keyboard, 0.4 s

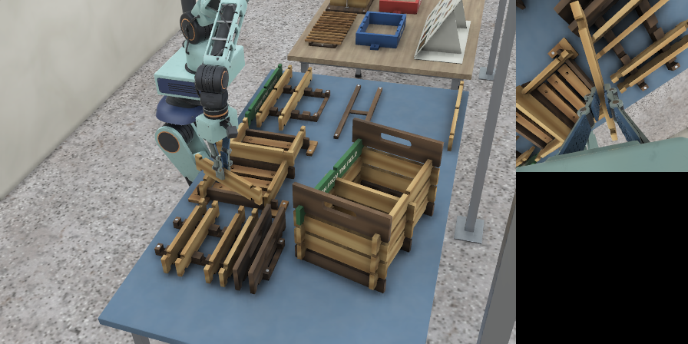R -163 990 1299, -1 100 -2, -69 -2 -73, 11. Base. Camera 1944, -4 61 79, 100 7 0

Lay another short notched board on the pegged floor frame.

> d8 f9 w31 q16 x11
